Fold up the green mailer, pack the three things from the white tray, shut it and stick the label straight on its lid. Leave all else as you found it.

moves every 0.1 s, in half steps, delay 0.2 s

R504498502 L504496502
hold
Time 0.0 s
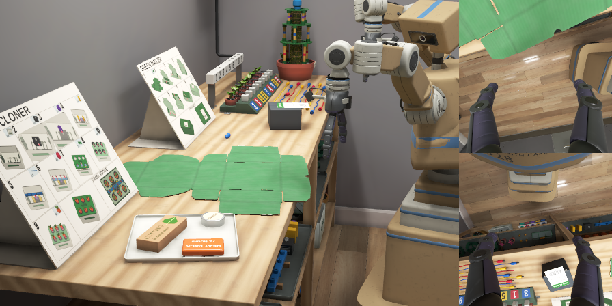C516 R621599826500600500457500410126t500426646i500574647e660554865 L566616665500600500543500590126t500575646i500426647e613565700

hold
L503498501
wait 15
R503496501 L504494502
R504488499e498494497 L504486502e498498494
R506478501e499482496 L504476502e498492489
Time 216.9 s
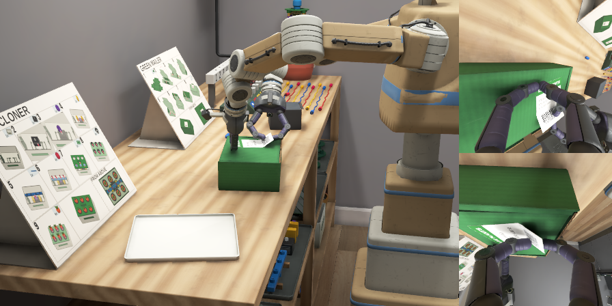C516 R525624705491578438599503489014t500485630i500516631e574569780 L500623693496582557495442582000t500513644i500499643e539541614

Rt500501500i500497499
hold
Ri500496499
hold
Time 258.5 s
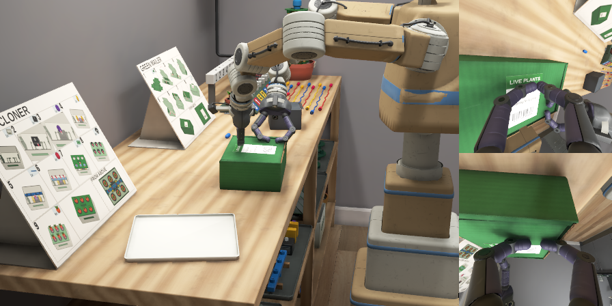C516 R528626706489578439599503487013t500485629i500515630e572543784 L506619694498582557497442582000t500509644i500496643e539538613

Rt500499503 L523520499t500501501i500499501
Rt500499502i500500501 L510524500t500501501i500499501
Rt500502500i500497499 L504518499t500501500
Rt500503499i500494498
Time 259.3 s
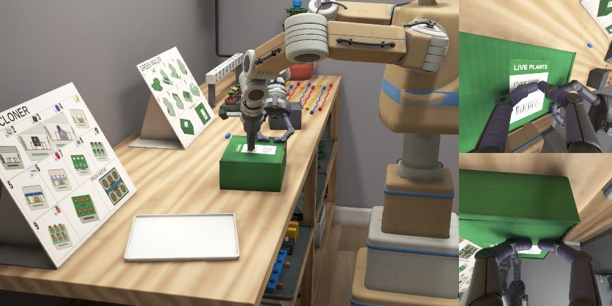C516 R528627706489578439599503487007t500487628i500510628e572544784 L512623692498582557497443582000t500512645i500497644e540539609

Rt500499502 L519478499t500492497i500509495
Ri500503502 L534486496t500489495i500514492
L538498496t500493497i500510495
L537510497t500501500i500500501
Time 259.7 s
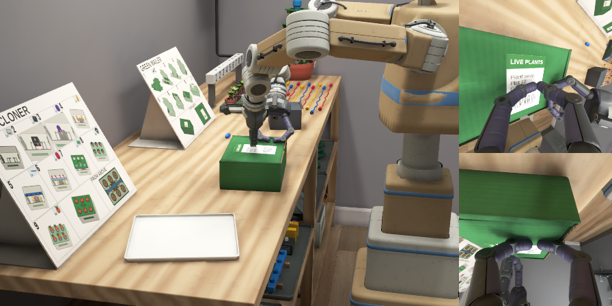C516 R528627706489578439599503487006t500487628i500510628e572544784 L515620692498582557497442582000t500509644i500496644e541537608

Rt500498502 L523520499i500498501
Ri500503502 L510524500
L506518501
L503508501t500495498i500505497
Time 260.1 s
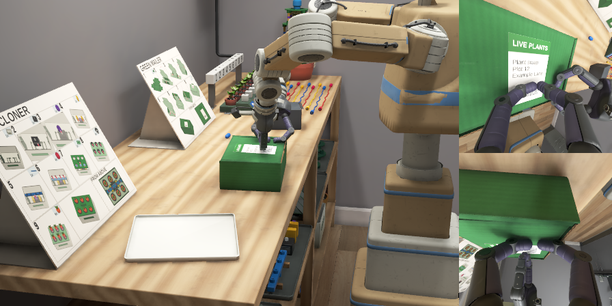C516 R528627706489578439599503487006t500487628i500510628e572544784 L520623691498582558497442582000t500510644i500495644e542539605

L503498501t500499500i500498501
Ri500503502 L504488502500500500500i500497502
L503480501
L503476501t500497499i500502499
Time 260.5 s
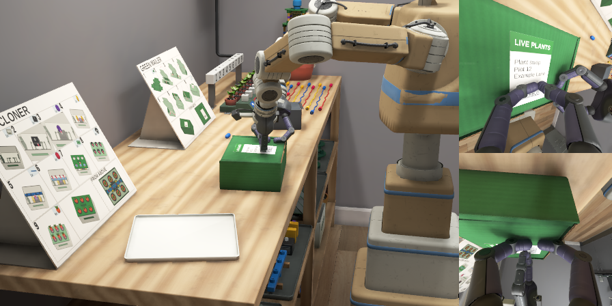C516 R528627706489578439599503487007t500487628i500511628e572544784 L520623691498582557497443582000t500511645i500497644e542539605

R504502502i500503502 L503476501t500492497i500510495
R504498502 L501472502t500491495i500512493
R504492502 L499448506t500501499i500501498
R505482504 L498426504t500518502i500481503e510454500
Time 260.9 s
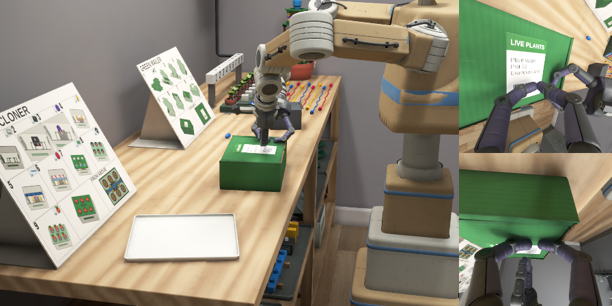C516 R528627706489578439599503487008t500487628i500511629e572543784 L520619691498582558497442582000t500509644i500496644e542537604

R506462508t500495502i500506502 L497428471t500528502i500467503
R506448520t500487503i500514502 L496442433t500525502i500469503
R510442544t500483502i500518502 L494454412t500513500i500481501
R512438571t500486501i500515501 L495458407t500503500i500493500
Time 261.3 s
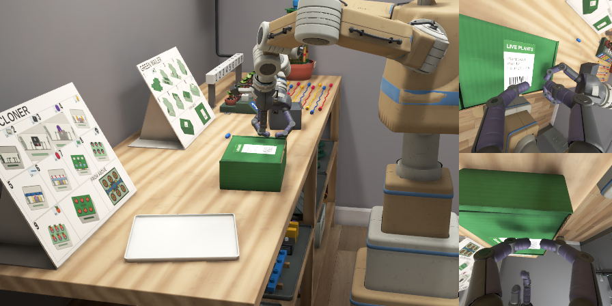C516 R528621708489578439599503486016t500483630i500516631e573540786 L519605687498582558497442582037t500529646i500476646e546529601

R514438585t500492499i500509500 L493458408t500499500i500499500
R515442579t500497500 L495462414
R512452567t500499500 L497468427i500501500
R509466545 L498478451t500499500
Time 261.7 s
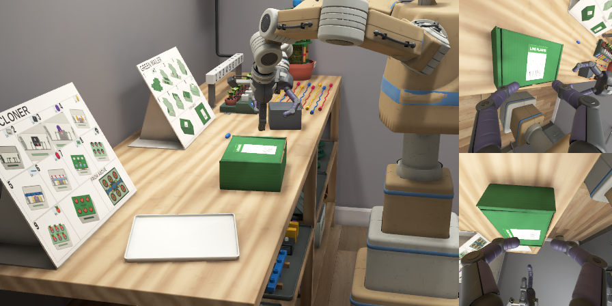C516 R531608723489578439599503486048t500467632i500532632e579531798 L518596667498581558497442581055t500536646i500464647e556528586

R504482524 L499488474t500499500i500502500
Lt500499500
R502498503 Lt500499500
Lt500499500i500501500
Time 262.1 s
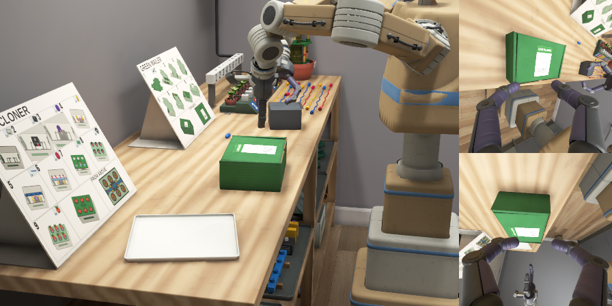C516 R532603731489578439599503486050t500466632i500533632e585527805 L517592657498581558497442581053t500535646i500465647e562528580

Lt500499500
hold
hold
hold
